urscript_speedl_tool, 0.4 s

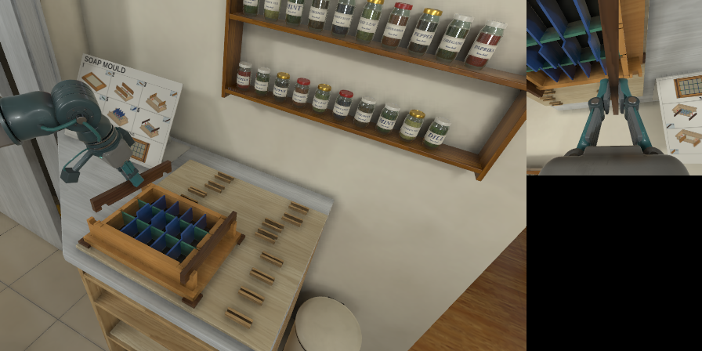R -251 474 571, 22 93 31, -82 0 57, 11. Camera 639, 8 60 80, 99 -13 0

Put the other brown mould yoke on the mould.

speedl(in_tool([0.048, 0.045, 0.052, -0.06, 0.00, -0.19]), a=5)
rq_move(254)
